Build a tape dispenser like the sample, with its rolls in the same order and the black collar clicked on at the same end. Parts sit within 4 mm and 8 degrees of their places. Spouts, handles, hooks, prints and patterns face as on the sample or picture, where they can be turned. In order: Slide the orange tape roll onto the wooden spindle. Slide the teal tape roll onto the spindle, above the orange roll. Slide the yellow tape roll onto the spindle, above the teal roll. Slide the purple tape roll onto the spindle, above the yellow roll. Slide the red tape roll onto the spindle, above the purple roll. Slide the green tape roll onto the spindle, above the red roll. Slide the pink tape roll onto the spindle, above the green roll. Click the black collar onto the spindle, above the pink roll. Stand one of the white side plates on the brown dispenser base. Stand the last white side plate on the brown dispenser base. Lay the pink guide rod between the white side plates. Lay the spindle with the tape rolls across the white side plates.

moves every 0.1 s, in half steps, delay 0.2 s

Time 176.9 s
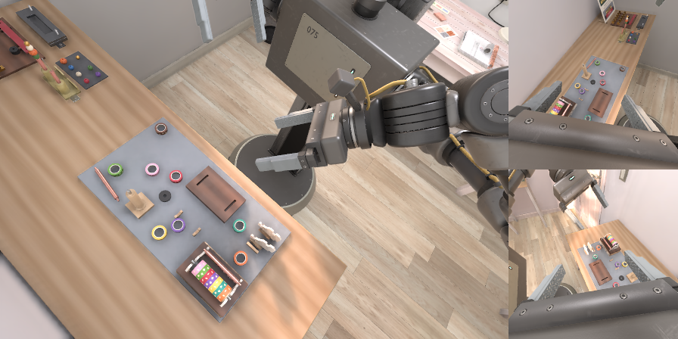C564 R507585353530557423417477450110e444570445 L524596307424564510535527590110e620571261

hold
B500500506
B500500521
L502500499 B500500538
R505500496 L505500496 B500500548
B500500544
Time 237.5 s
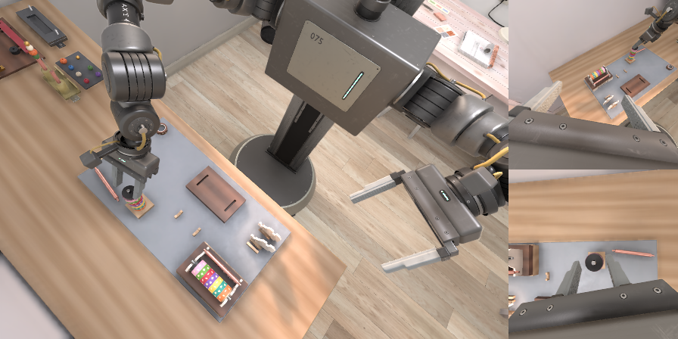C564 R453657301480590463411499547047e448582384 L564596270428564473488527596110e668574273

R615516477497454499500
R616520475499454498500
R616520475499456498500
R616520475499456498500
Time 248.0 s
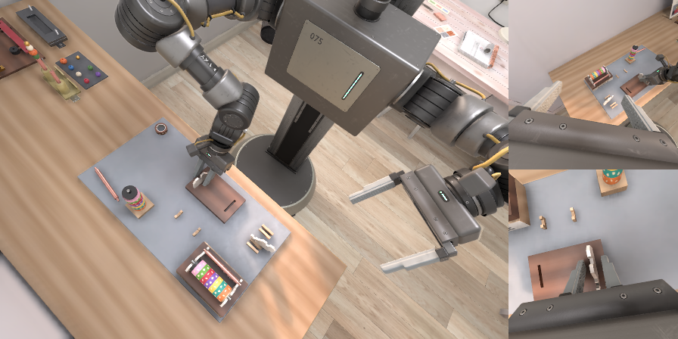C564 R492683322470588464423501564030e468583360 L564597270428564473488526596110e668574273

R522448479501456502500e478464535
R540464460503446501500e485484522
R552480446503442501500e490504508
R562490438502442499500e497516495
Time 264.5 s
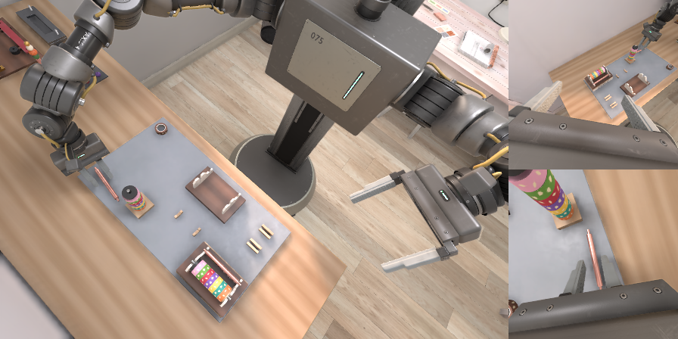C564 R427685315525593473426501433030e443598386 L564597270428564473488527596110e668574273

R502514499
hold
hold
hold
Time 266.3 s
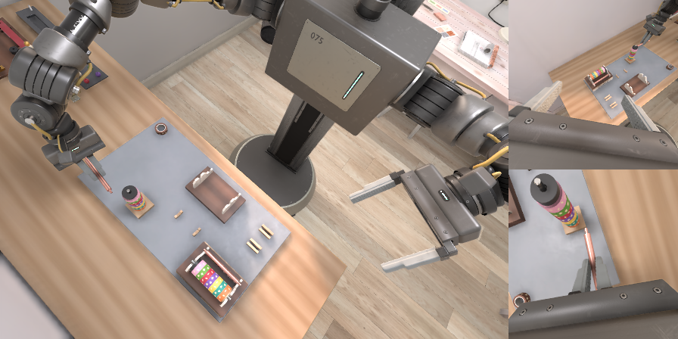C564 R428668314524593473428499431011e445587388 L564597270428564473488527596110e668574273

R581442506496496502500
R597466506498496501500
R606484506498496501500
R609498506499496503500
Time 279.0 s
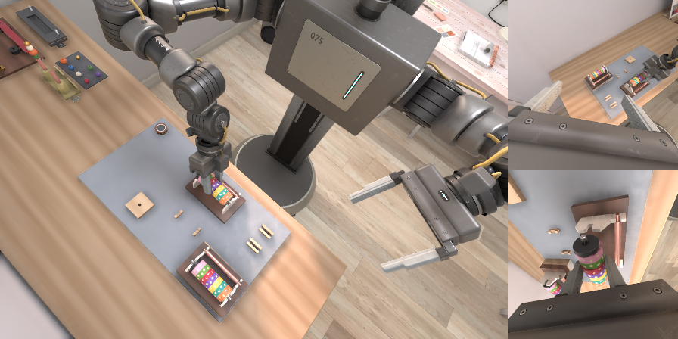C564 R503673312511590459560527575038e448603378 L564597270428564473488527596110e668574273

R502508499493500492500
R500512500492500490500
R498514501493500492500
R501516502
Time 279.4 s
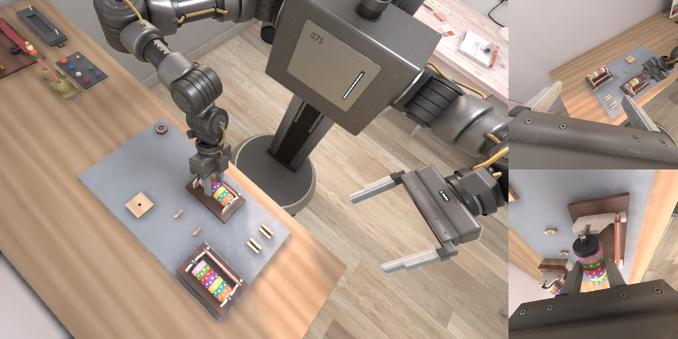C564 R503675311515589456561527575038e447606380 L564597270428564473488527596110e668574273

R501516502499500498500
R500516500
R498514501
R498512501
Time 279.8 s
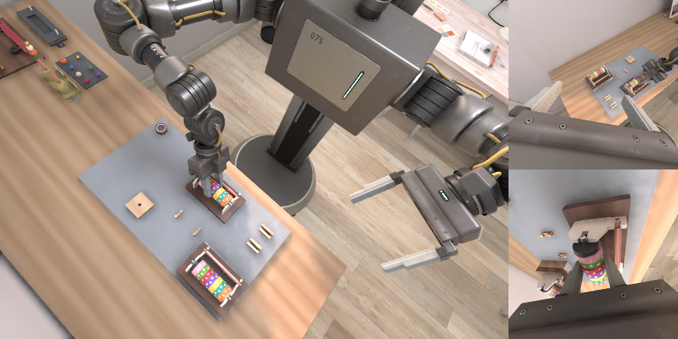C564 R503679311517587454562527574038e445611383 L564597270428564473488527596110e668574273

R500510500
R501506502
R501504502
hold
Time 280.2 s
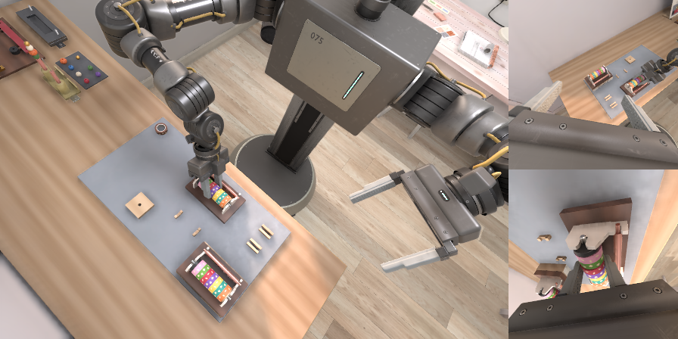C564 R503681312517587454562527574038e445613383 L564597270428564473488527596110e668574273

hold
R500500500
hold
hold
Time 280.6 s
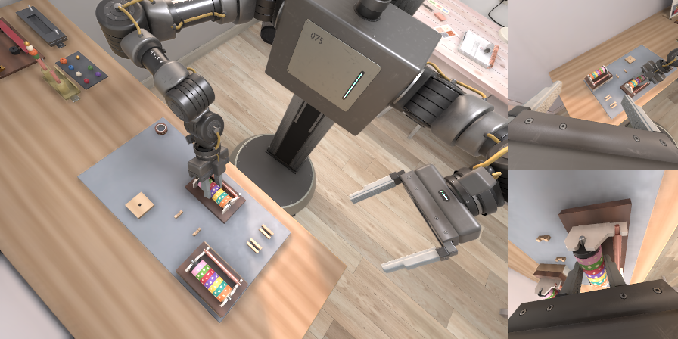C564 R503681312517587454562527574038e445613383 L564597270428564473488527596110e668574273

R500500500500500500512
hold
hold
hold
hold
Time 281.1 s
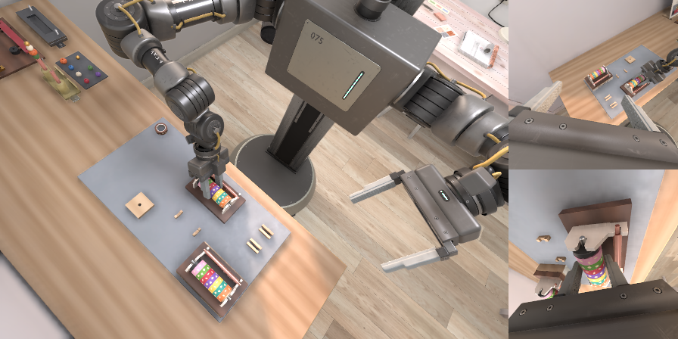C564 R503681312517587454562527574049e445613383 L564597270428564473488527596110e668574273

R500498500
R500494500
R498478505
R498460513e493462508 Le500500500
R496440523
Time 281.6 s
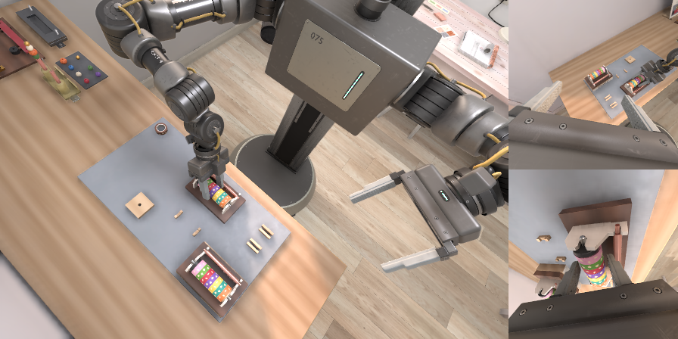C564 R503681312517587454562527574050e445613383 L564597270428564473488527596110e668574273

R497426531
R498422538
R498424538
R497440531
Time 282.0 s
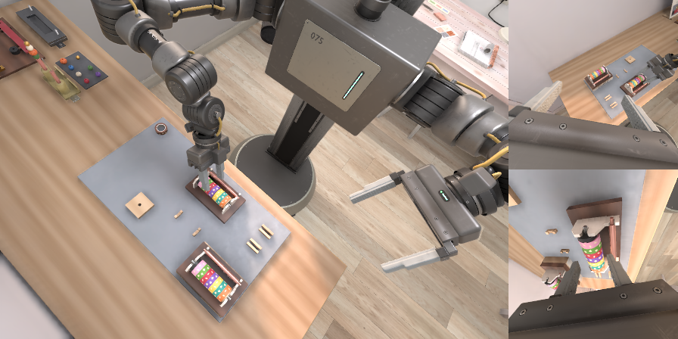C564 R502667317517587454562527574050e442600387 L564597270428564473488527596110e668574273

R498458522
R500480512
hold
R500500500
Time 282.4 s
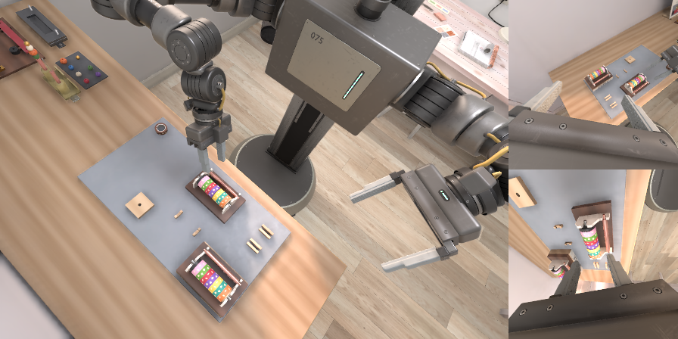C564 R502657322517587454562527574050e442594391 L564597270428564473488527596110e668574273

hold
hold
hold
hold
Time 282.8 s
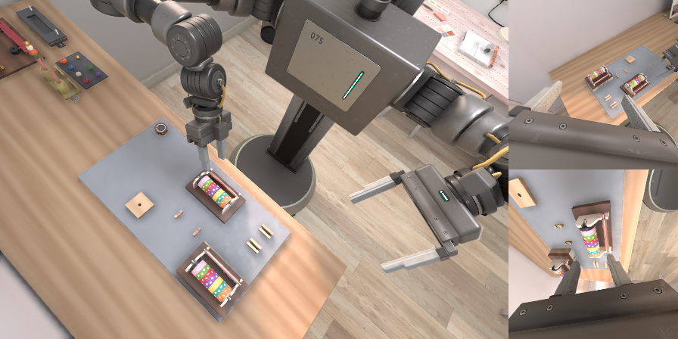C564 R502656323517587454562527574050e441593391 L564597270428564473488527596110e668574273

hold
hold
hold
hold
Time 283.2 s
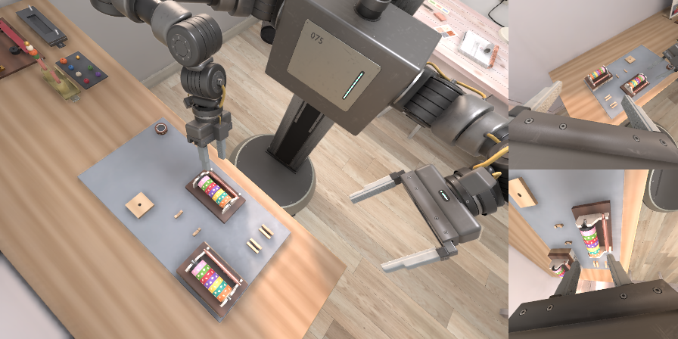C564 R502656323517587454562527574050e442593391 L564597270428564473488527596110e668574273

hold
hold
hold
hold
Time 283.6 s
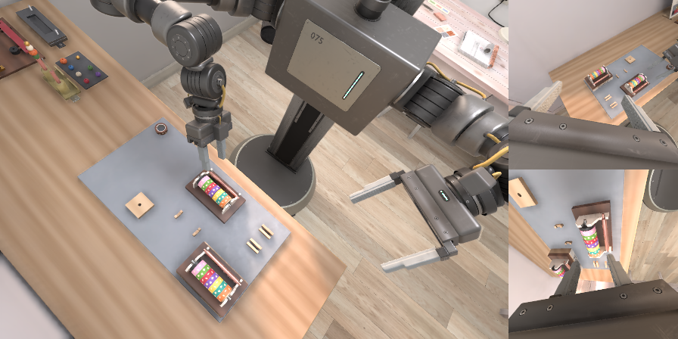C564 R502656323517587454562527574050e442593391 L564597270428564473488527596110e668574273

done
